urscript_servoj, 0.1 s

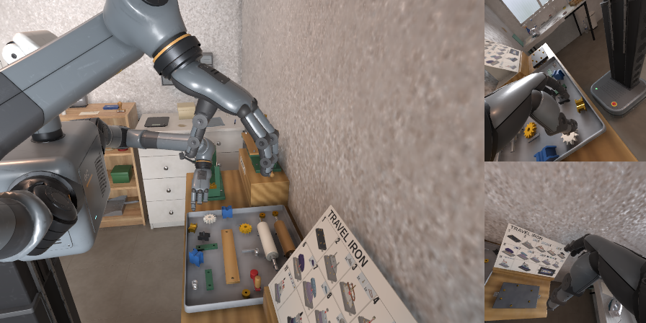R joints 39 122 10 120 111 -96 62, 412 -331 589, 0 0 -100, 91 -42 0, 96, tips 17 -13 122, 29 106 123, 6 107 125, -18 107 121. L joints 3 68 -11 120 101 -83 -65, 391 274 109, -9 3 -100, 14 99 2, 30, tips 17 -14 124, 26 -78 125, 6 -44 75, -13 -41 67. Torso joints 756. Base. Camera 340 -730 775, 20 88 -44, 97 -22 1
servoj([0.6806, 2.1286, 0.1739, 2.0927, 1.9323, -1.6819, 1.0758]) # right
rq_move(0) # right
set_thumb([0.017, -0.013, 0.122]) # right
set_index([0.029, 0.106, 0.123]) # right
set_middle([0.006, 0.107, 0.125]) # right
set_ring([-0.018, 0.107, 0.121]) # right
servoj([0.0477, 1.1822, -0.1983, 2.0928, 1.7671, -1.4553, -1.1261]) # left
rq_move(176) # left
set_thumb([0.017, -0.014, 0.124]) # left
set_index([0.026, -0.078, 0.125]) # left
set_middle([0.006, -0.044, 0.075]) # left
set_ring([-0.013, -0.041, 0.067]) # left
set_torso([0.756])
set_base([0.000, 0.000, 0.0000])

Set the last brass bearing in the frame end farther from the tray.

servoj([0.6798, 2.1290, 0.1743, 2.0926, 1.9325, -1.6812, 1.0760]) # right
servoj([0.0327, 1.1270, -0.2866, 2.1191, 1.6878, -1.3998, -1.1175]) # left
rq_move(175) # left
